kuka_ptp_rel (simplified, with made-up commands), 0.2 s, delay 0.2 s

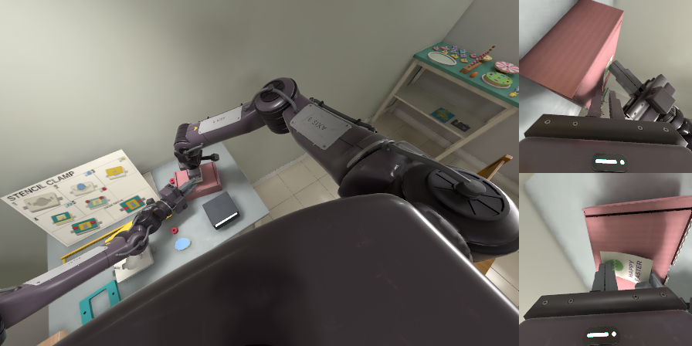R joints 81 3 -116 63 -44 -12 70, 598 39 78, 37 14 -92, -92 17 -35, 0. L joints 52 43 -111 79 29 18 -11, 531 58 85, 51 -83 -25, 34 -7 94, 13. Torso joints 845. Base. Camera 113 -31 726, 44 -24 -86, -47 -88 0

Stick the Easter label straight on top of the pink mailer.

R: GRIP(5.2)
L: PTP_REL {A1 -0.10, A2 0.78, A3 -0.19, A4 1.01, A5 0.19, A6 -0.13, A7 -0.43}
